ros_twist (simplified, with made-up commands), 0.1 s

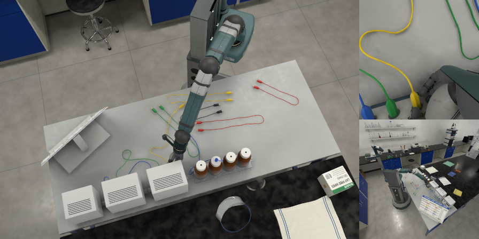R -15 -767 45, -26 -85 -46, 29 38 -88, 14, tips 17 25 106, 17 66 108, 6 43 74. Base. Camera 297 -1255 1943, -17 37 -91, 93 37 -3

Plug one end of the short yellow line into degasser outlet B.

twist: {linear: {x: 0.021, y: 0.084, z: 0.041}, angular: {x: 0.20, y: -0.39, z: -0.68}}
gripper: {position: 0.018}
thumb: {thumb_x: 0.000, thumb_y: 0.000, thumb_z: 0.000}
index: {index_x: 0.000, index_y: 0.000, index_z: 0.000}
middle: {middle_x: 0.000, middle_y: 0.000, middle_z: 0.000}
cmd_vel: {linear: {x: 0.001, y: 0.000}, angular: {z: 0.01}}
